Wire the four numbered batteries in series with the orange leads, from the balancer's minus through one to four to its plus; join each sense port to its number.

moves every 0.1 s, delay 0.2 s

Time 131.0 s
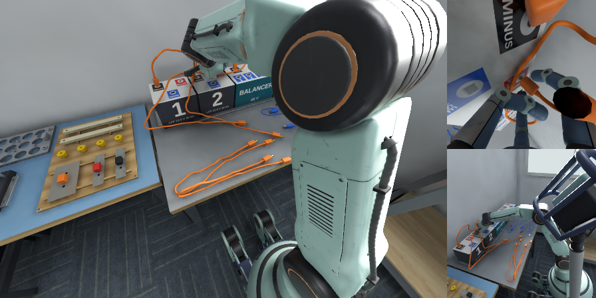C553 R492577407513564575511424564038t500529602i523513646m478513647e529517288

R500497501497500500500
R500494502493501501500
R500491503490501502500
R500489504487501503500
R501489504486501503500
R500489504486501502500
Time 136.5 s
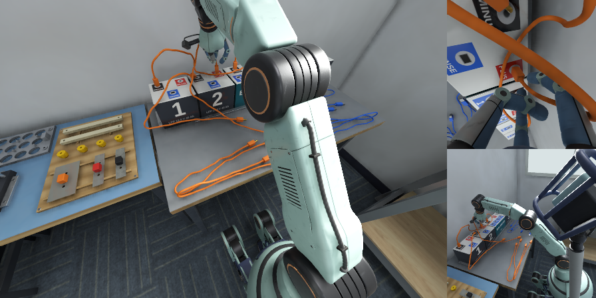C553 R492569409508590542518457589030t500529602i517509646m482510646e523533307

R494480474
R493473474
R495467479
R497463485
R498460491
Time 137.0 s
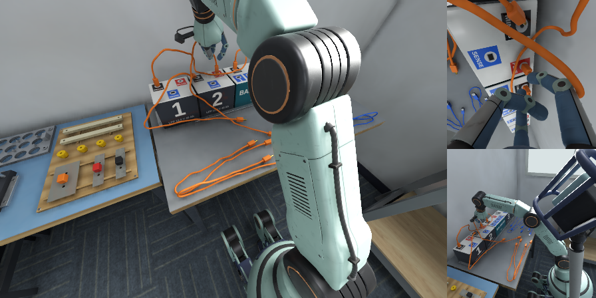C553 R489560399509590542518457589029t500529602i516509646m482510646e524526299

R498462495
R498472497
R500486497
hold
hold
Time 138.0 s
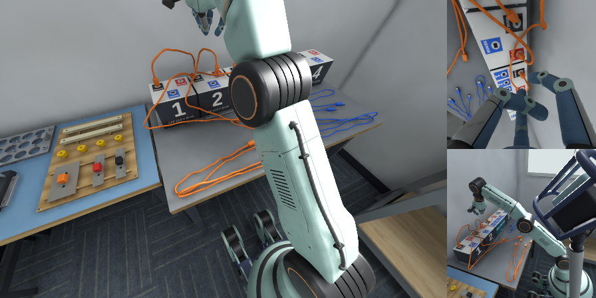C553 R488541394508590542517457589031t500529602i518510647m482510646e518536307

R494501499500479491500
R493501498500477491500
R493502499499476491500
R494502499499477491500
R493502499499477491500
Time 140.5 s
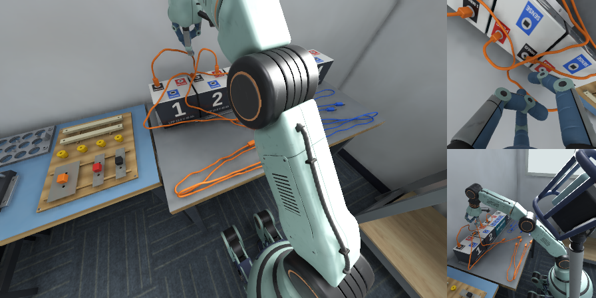C553 R472549391494592538416516448031t500529602i518510647m482510646e517532303

R496507501499477491500
R497507499499479491500
R497511501500485494500
R497515501500492497500
R499510500
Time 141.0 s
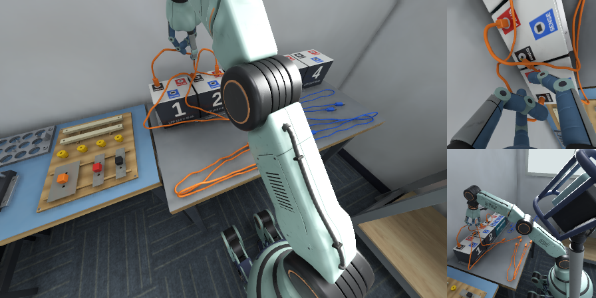C553 R471553391495594534448527419031t500529602i518510647m482510646e515537306

R499504500
hold
hold
R495508503505498499500
R491516505509495499500
R493518505507496500500
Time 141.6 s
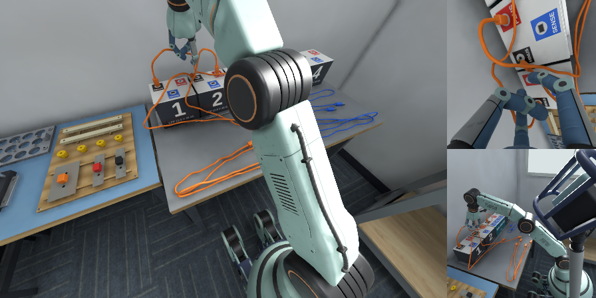C553 R470557391495594534452527417031t500529602i518510647m482510646e516534304

R497517506
R502515505501500500500
R507512502
R508509500
R507509500
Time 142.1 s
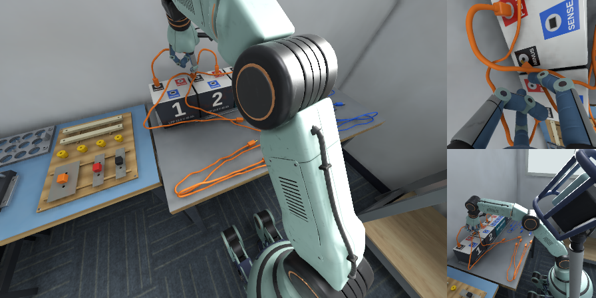C553 R468565394494591542456535417031t500529602i518510647m482510646e520527298

R504511502
R501511504
R499511505
R499508505
R500504503
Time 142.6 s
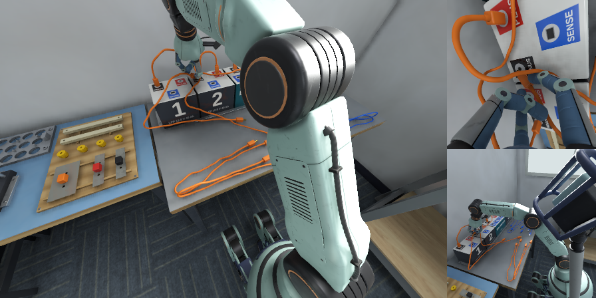C553 R470571396494590542456535418031t500528602i517511647m482510646e522526297

R500502501
hold
hold
Ri491494500m509495500
Ri488493498m512493499
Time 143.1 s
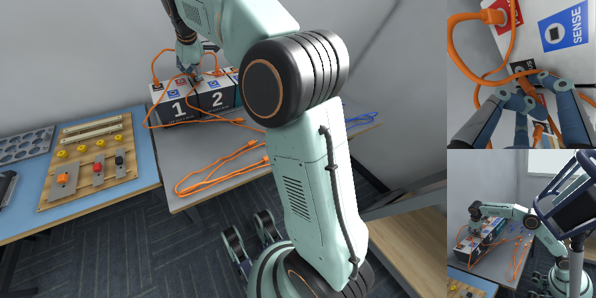C553 R470573397494590542456535418031t500529602i517511647m482510646e521526298

Ri487492497m512493498
Ri485492495m514493496
Ri484493494m517494494
Ri485496494
Ri486499494m518496492
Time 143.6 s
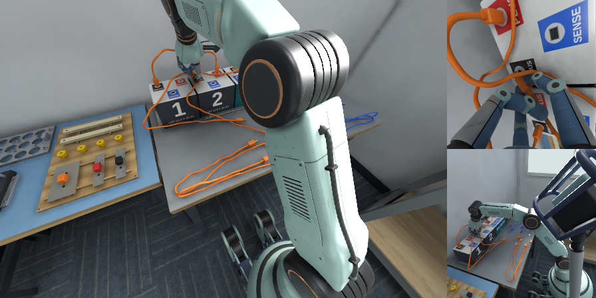C553 R470573397494590542456535418023t500529602i513504648m485505649e521526298

Ri487501495
hold
hold
R500491500500503501500
R500482499500506504500
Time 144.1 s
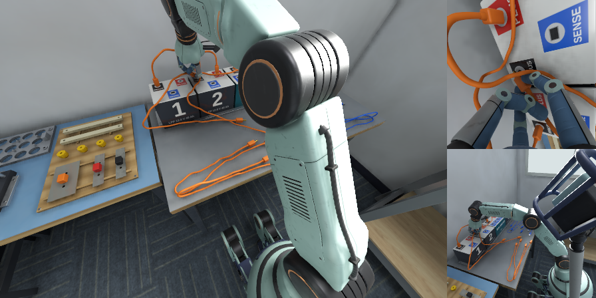C553 R470573397494590542456535418021t500528602i512501648m485505649e521526298

R500482499500513508500
R500485499499519511500
R499487499499521513500
R499486499500522513500
R499486498500522513500
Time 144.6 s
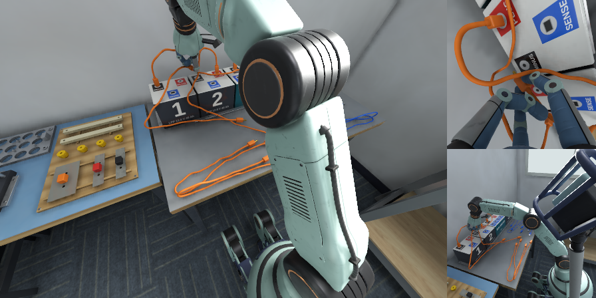C553 R470566396492590543438529427021t500528602i512501648m485505649e521526297

R498487497499522514500
R498487497499522514500
R498487497500522513500
R497487495500522513500
R496488494499522513500
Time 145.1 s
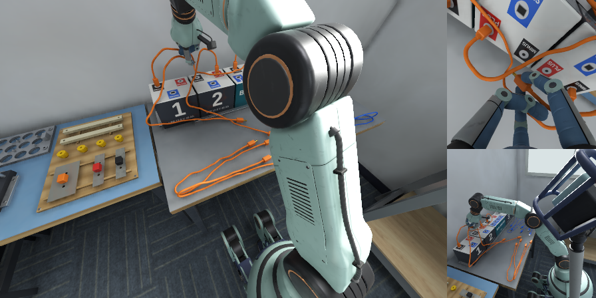C553 R469559395488588546409509460021t500529602i512501648m486506649e523524295

R495490494499522513500
R494491493500522513500
R494492492500521513500
R493494491499521513500
R491498491499522513500
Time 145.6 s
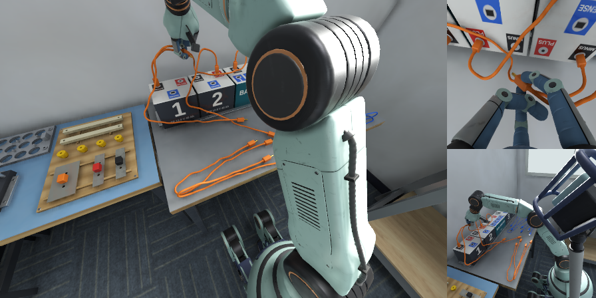C553 R467553392488585551401485501021t500528602i513500648m487507649e523522291

R490501491500522514500
R490504492500522514500
R491507493499522513500
R491510495499522513500
R492511497499522513500
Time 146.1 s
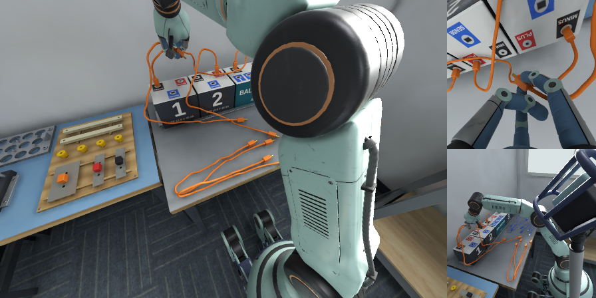C553 R462552388488582555417461540022t500529602i513499648m487508649e524519287

R493511498499522514500
R494512500500521513500
R494512502500522513500
R494513503499522514500
R496512505499522514500
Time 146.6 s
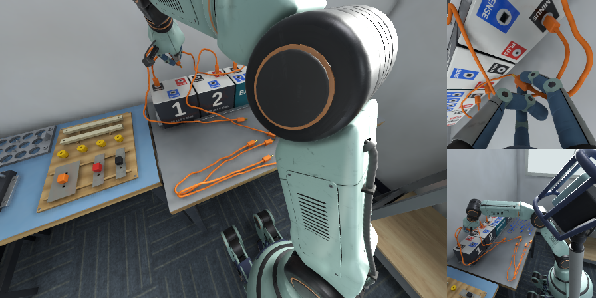C553 R458558386492581558451446568021t500529602i512499647m487508649e522519286

R497511507500521512500
R497512510500515508500
R498513511500507505500
R499508508
hold
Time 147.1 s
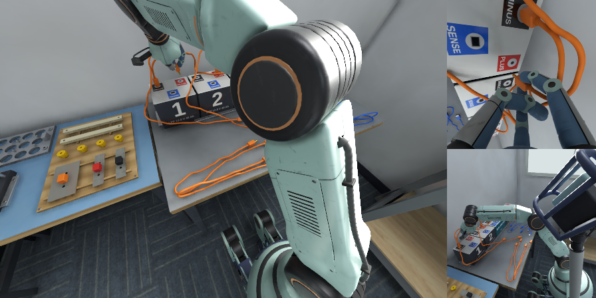C553 R456564389497580560492440580021t500529602i512498647m488509649e518522290

R500500500500500500500
hold
hold
hold
hold
R501500500499501504500
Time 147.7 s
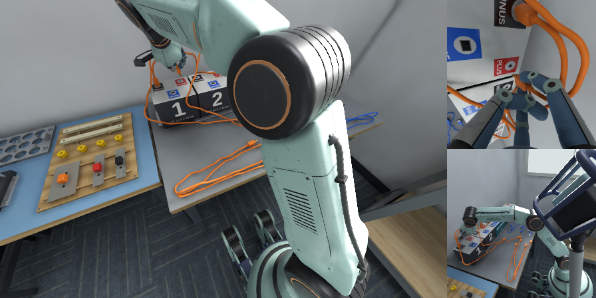C553 R455567391496580560495440580021t500529602i512498647m488509649e518523291

R501501500498501509500
R502502501497500513500
R503503501496500515500
R503502501496500513500
R502501501497500509500
